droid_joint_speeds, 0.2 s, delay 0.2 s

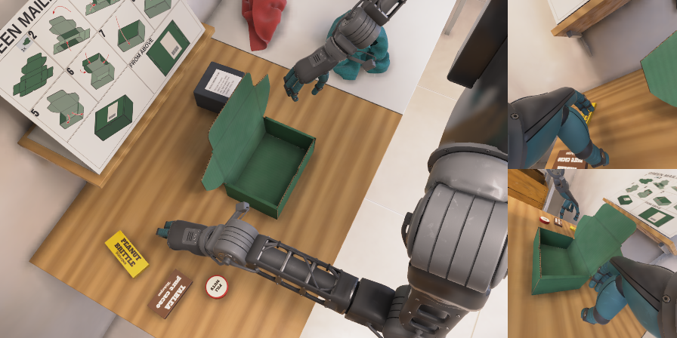R joints 57 62 -107 113 8 -19 55, 403 -167 135, 10 9 -99, 66 74 14, 41, tips 15 19 124, 21 75 125, 4 75 125, -13 76 122. L joints -15 6 4 105 -2 -42 20, 481 307 110, 22 -5 -97, -94 -29 -20, 80, tips 15 1 124, 23 -95 125, 6 -94 125, -10 -40 66. Torso joints 552. Base. Camera 161 483 1138, 23 -36 -91, -88 -47 -4

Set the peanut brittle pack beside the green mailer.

[0.01, 0.00, 0.00, 0.01, 0.01, -0.01, 0.00, 0.57, 0.000, 0.000, 0.000, 0.000, 0.000, 0.000, 0.000, 0.000, 0.000, 0.000, 0.000, 0.000, 0.32, -0.15, 0.05, -0.32, -0.63, -0.14, 0.76, 0.17, 0.000, 0.000, 0.000, 0.000, 0.000, 0.000, 0.000, 0.000, 0.000, 0.000, 0.000, 0.000, -0.004, 0.000, 0.000, 0.00]
